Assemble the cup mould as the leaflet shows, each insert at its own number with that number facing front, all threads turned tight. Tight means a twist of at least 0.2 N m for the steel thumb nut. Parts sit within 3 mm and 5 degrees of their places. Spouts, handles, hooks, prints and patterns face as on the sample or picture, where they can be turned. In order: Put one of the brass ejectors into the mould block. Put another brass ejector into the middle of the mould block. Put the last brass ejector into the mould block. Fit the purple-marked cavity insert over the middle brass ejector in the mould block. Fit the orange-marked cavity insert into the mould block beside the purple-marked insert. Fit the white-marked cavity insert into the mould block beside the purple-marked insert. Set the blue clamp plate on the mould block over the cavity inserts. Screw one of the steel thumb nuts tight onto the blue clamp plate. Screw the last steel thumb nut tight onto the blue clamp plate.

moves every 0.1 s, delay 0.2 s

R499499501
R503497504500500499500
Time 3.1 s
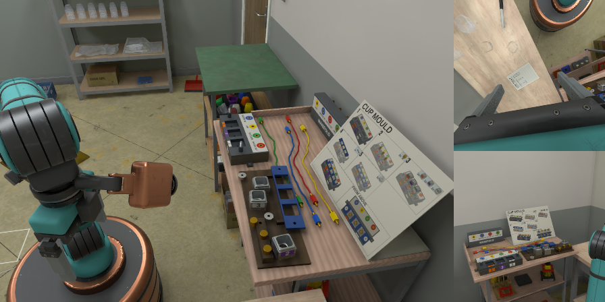C537 R442616335500600500510500599110

R508493509500500497460
R519491520499500494460
R531490532499499491460
R543492542498499489500
R551494550499499487460
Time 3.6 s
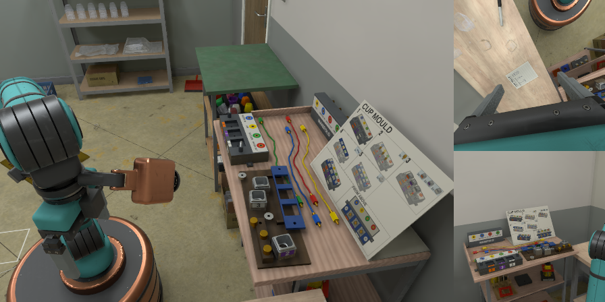C537 R444615337502600500510500599110

R556496553499499486472
R558497555499499485500
R559498556499499485500
R559498557499499485500
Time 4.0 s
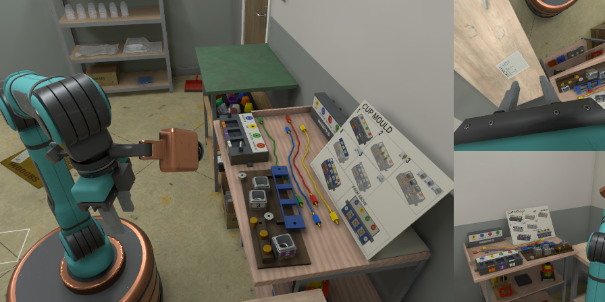C537 R457613349513599498509500600042

R559498557499499484500
R559498557499499484500
R559499556499499484500
R558498557499499484500
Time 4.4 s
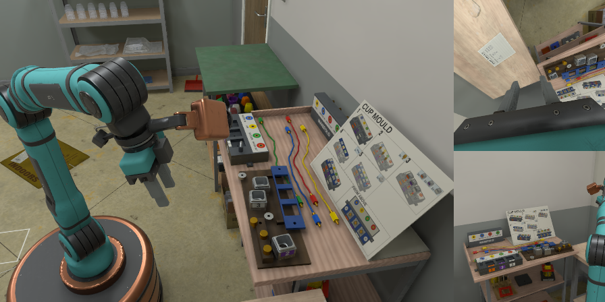C537 R475613365527596497508500600042

R559499556499499484500
R559500556499498485500
R559503556500498485500
R558509555500498485500
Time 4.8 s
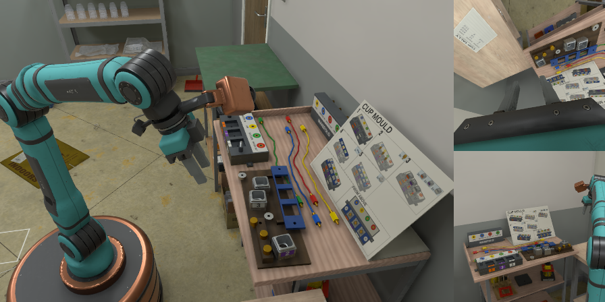C537 R493613382542591496508501600042

R555519552500499485500
R551531548499499485500
R543544542499499486500
R535555534500499488500
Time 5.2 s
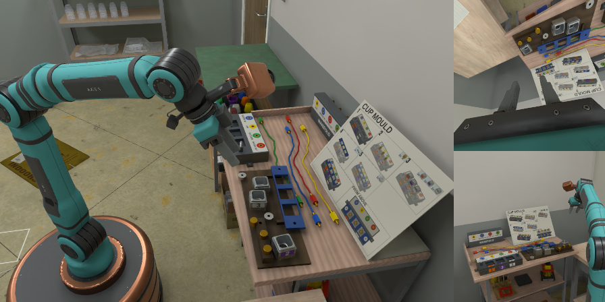C537 R510615397555584496506500600042

R525564525500499490500
R516570517500499492500
R509574510500499494500
R503576505500500495500
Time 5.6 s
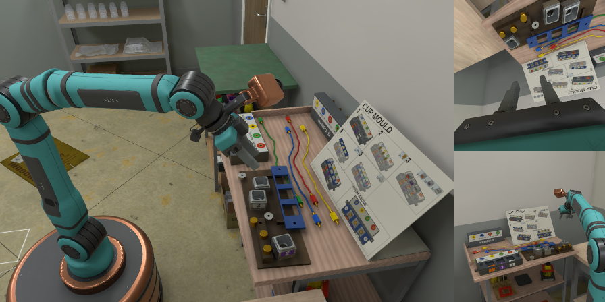C537 R522630409565576496505500600042

R501577502500500496500
R499577501500500496500
R499575501
R498571500500500497500
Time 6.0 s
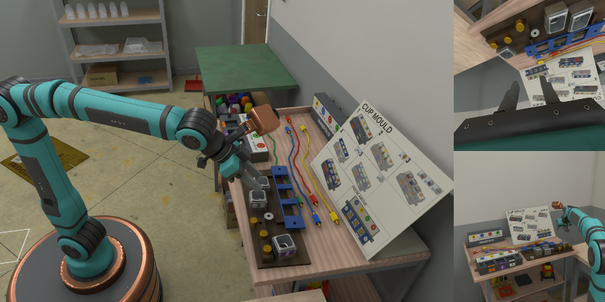C537 R525652411569572497505500600042

R498561500
R498548500500500498500
R498531500
hold
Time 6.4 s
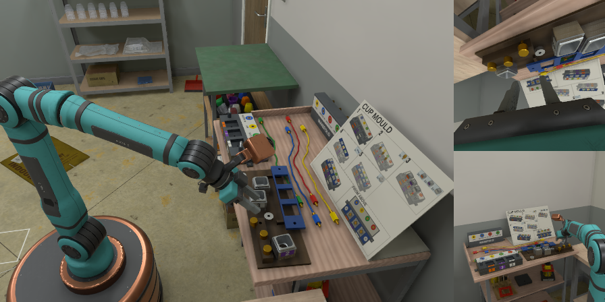C537 R525674411571570497505500600042

hold
R499501500
hold
hold
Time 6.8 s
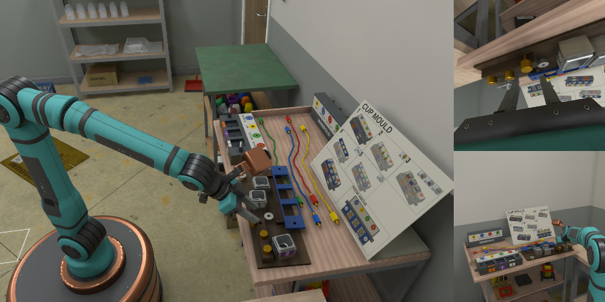C537 R525682411572569497505500600042

hold
hold
hold
R499498501
R498497501
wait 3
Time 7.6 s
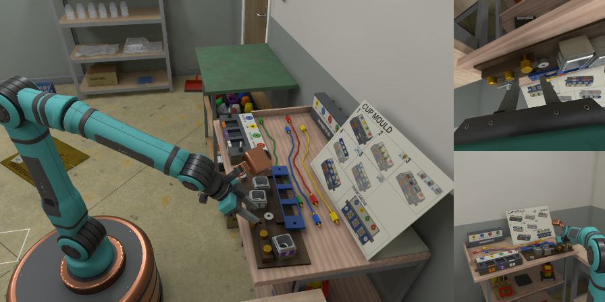C537 R525682411572569497505500600042

R499500500
R499507500
R499515500499500500500
R499521500
R499523500
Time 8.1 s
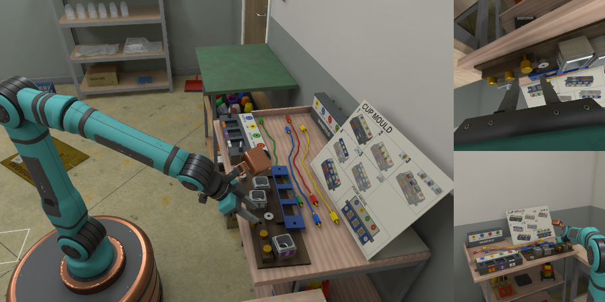C537 R524683411572569497505500600042

R499517500
R499510500
hold
R499501501500500500460
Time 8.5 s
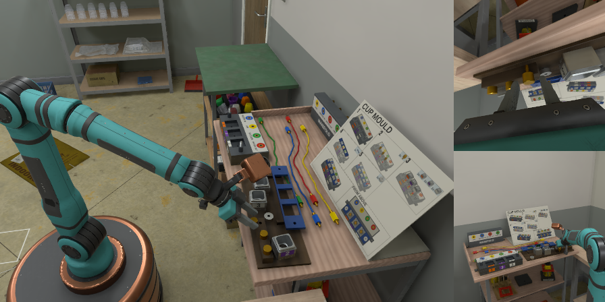C537 R524689411572569496505501600042

R499500501500500500460
R499499501500500500473
hold
hold
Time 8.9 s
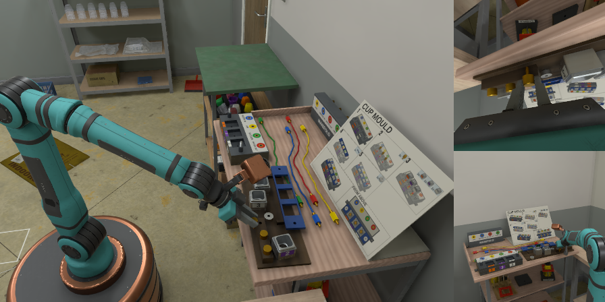C537 R524690411572569496505501600022

hold
R499490500
R499480501
R499462504
R498447510500499500500
R496441526500498500500
R495444542500497500500
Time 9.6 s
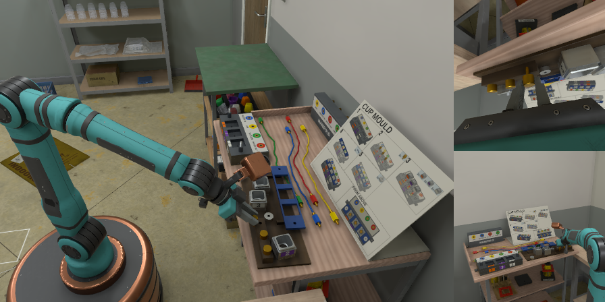C537 R524686411572569496505501600022

R493456559500497500500
R492467570500497501500
R491479576501496501500
R490488579501496501500
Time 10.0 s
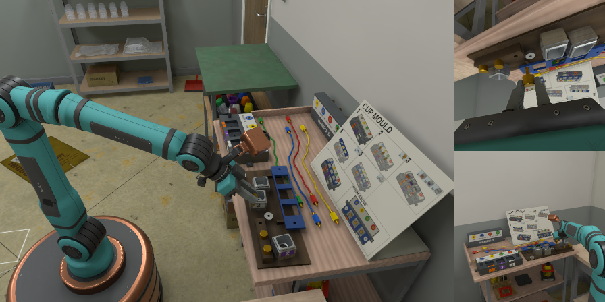C537 R523670421572570498502501600022

R490494580501496501500
R489497581500496501500
R490499582500496501500
R490499582
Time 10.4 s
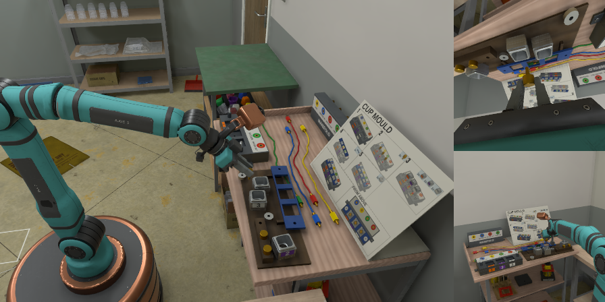C537 R521665443571570500499501600022

R490499582501496501500
R490499582
R490499582501496501500
R490500582501496501500
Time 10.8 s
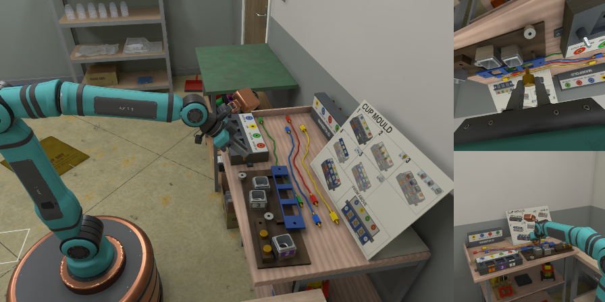C537 R518665467570571502496501600022

R490500582500496501500
R490500582500496501500
R490500582500496501500
R490500582501496501500
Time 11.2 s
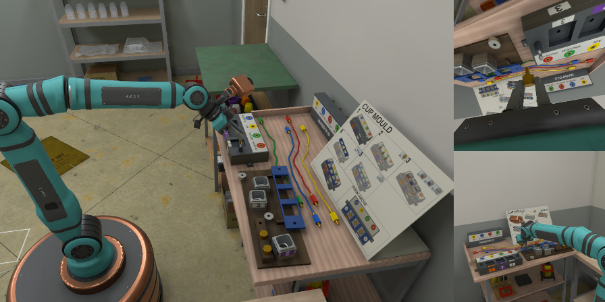C537 R516665491569572505493501600022

R490503582501496501500
R490505581501496501500
R490512580500496501500
R490520576500496501500
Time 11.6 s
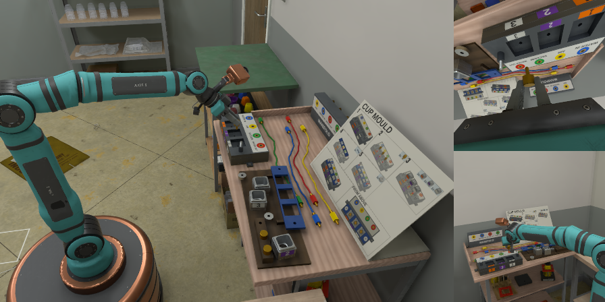C537 R513665516568573507489501599022

R492532565
R493542551501497501500
R495542532
R496536517501498501500
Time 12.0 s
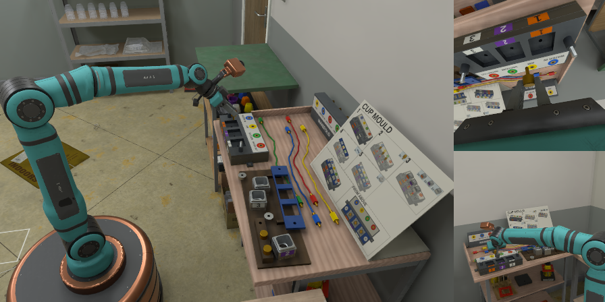C537 R510670539567573509485501599022

R497523506
hold
R499505500
hold
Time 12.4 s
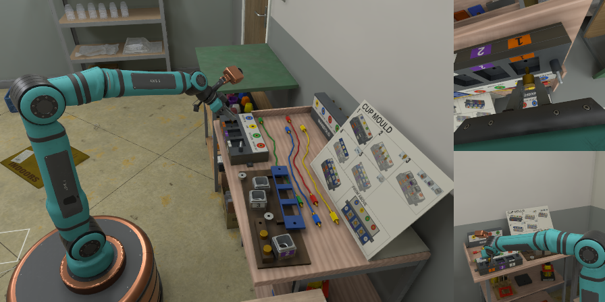C537 R510682547567574511484500599022

hold
hold
hold
hold
